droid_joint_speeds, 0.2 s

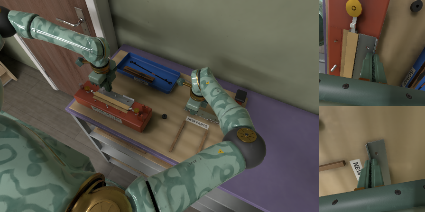R joints 97 42 -108 83 -113 86 -73, 546 -274 25, -1 0 -100, 100 -2 -1, 2. L joints 107 25 -108 103 121 -89 12, 454 84 86, -1 0 -100, 100 0 -1, 2. Torso joints 316. Base. Camera 101 -322 739, 48 23 -85, 44 -90 1

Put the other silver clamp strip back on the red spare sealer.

[0.00, 0.00, 0.00, 0.00, 0.00, 0.00, 0.00, 1.00, 0.00, -0.01, 0.00, -0.02, 0.00, 0.00, 0.00, 0.87, 0.000, 0.000, 0.000, 0.00]
